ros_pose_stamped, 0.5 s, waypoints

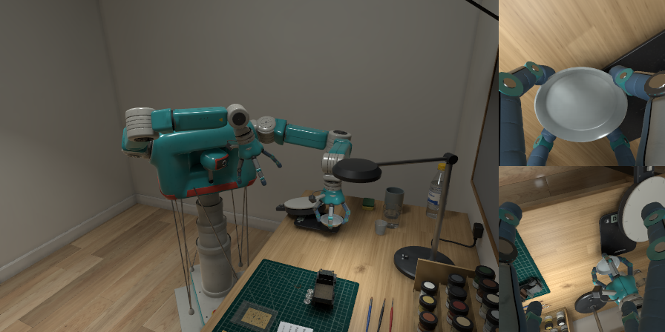R 402 113 255, -1 31 -95, 18 94 30, 126, tips 0 -73 123, 72 0 123, 0 72 123, -72 0 123. L 491 344 65, 1 -1 -100, -58 -81 0, 67, tips 0 40 123, 40 0 123, 0 -40 123, -39 0 123. Camera 1367 -229 666, -89 28 -35, 32 95 -5
right_pose: {position: {x: 0.4019, y: 0.1126, z: 0.2552}, orientation: {x: -0.087, y: -0.984, z: -0.154, w: 0.018}}
right_gripper: {position: 0.1261}
right_thumb: {thumb_x: 0.0000, thumb_y: -0.0726, thumb_z: 0.1232}
right_index: {index_x: 0.0724, index_y: 0.0000, index_z: 0.1233}
right_middle: {middle_x: 0.0000, middle_y: 0.0724, middle_z: 0.1233}
right_ring: {ring_x: -0.0724, ring_y: 0.0000, ring_z: 0.1233}
left_pose: {position: {x: 0.4913, y: 0.3438, z: 0.0655}, orientation: {x: 0.953, y: -0.304, z: 0.007, w: 0.003}}
left_gripper: {position: 0.0671}
left_thumb: {thumb_x: 0.0000, thumb_y: 0.0405, thumb_z: 0.1226}
left_index: {index_x: 0.0397, index_y: 0.0000, index_z: 0.1226}
left_middle: {middle_x: 0.0000, middle_y: -0.0400, middle_z: 0.1226}
left_ring: {ring_x: -0.0395, ring_y: 0.0000, ring_z: 0.1228}

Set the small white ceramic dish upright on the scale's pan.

right_pose: {position: {x: 0.3936, y: 0.1497, z: 0.2081}, orientation: {x: -0.145, y: -0.957, z: -0.250, w: 0.027}}
left_pose: {position: {x: 0.4428, y: 0.3551, z: 0.0442}, orientation: {x: 0.950, y: -0.311, z: 0.004, w: 0.006}}
left_gripper: {position: 0.0522}
left_thumb: {thumb_x: 0.0000, thumb_y: 0.0291, thumb_z: 0.1203}
left_index: {index_x: 0.0202, index_y: 0.0000, index_z: 0.1178}
left_middle: {middle_x: 0.0000, middle_y: -0.0196, middle_z: 0.1174}
left_ring: {ring_x: -0.0182, ring_y: 0.0000, ring_z: 0.1172}
